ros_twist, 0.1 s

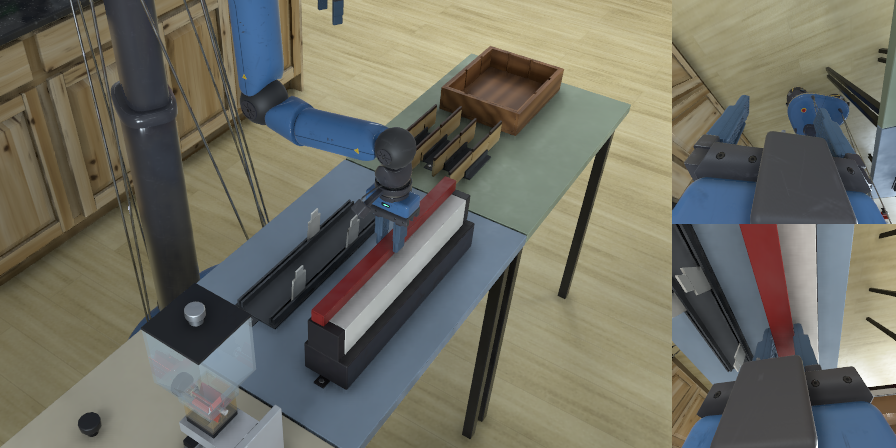R 232 -505 164, 0 -1 -100, 50 -86 1, 28. L 501 394 203, 0 0 -100, 0 -100 0, 94. Base. Camera -346 -1511 1202, 31 69 -65, 91 -41 0

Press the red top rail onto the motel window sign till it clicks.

right_twist: {linear: {x: 0.000, y: 0.000, z: 0.000}, angular: {x: 0.00, y: 0.00, z: 0.00}}
right_gripper: {position: 0.056}
left_twist: {linear: {x: 0.000, y: 0.000, z: 0.000}, angular: {x: 0.00, y: 0.00, z: 0.00}}
left_gripper: {position: 0.094}
cmd_vel: {linear: {x: 0.000, y: 0.000}, angular: {z: 0.00}}
